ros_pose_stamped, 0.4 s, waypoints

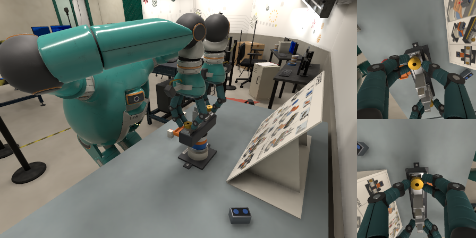R 484 -201 172, -1 -1 -100, -98 20 1, 22, tips 0 -20 145, 12 19 146, -12 19 146. L 510 -72 171, 0 0 -100, 87 -50 0, 22, tips 0 19 145, 12 -21 147, -12 -20 146. Base. Camera 652 -601 433, -38 78 -50, 90 43 -2
right_pose: {position: {x: 0.4842, y: -0.2007, z: 0.1716}, orientation: {x: 0.632, y: -0.775, z: 0.001, w: 0.005}}
right_gripper: {position: 0.0222}
right_thumb: {thumb_x: 0.0000, thumb_y: -0.0204, thumb_z: 0.1454}
right_index: {index_x: 0.0115, index_y: 0.0187, index_z: 0.1459}
right_middle: {middle_x: -0.0115, middle_y: 0.0191, middle_z: 0.1457}
left_pose: {position: {x: 0.5102, y: -0.0720, z: 0.1710}, orientation: {x: -0.866, y: -0.500, z: -0.003, w: 0.001}}
left_gripper: {position: 0.0223}
left_thumb: {thumb_x: 0.0000, thumb_y: 0.0190, thumb_z: 0.1447}
left_index: {index_x: 0.0115, index_y: -0.0212, index_z: 0.1468}
left_middle: {middle_x: -0.0115, middle_y: -0.0197, middle_z: 0.1461}
base: {forward: 0.0000, left: 0.0000, turn_left: 0.000}

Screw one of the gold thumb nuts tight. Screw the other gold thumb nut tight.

right_pose: {position: {x: 0.4838, y: -0.1983, z: 0.1715}, orientation: {x: 0.896, y: -0.445, z: -0.002, w: 0.004}}
right_gripper: {position: 0.0162}
right_thumb: {thumb_x: 0.0000, thumb_y: -0.0188, thumb_z: 0.1454}
right_index: {index_x: 0.0115, index_y: 0.0157, index_z: 0.1469}
right_middle: {middle_x: -0.0115, middle_y: 0.0166, middle_z: 0.1467}
left_pose: {position: {x: 0.5095, y: -0.0701, z: 0.1711}, orientation: {x: -0.582, y: -0.814, z: -0.004, w: -0.001}}
left_gripper: {position: 0.0189}
left_thumb: {thumb_x: 0.0000, thumb_y: 0.0184, thumb_z: 0.1453}
left_index: {index_x: 0.0115, index_y: -0.0203, index_z: 0.1466}
left_middle: {middle_x: -0.0115, middle_y: -0.0179, middle_z: 0.1467}
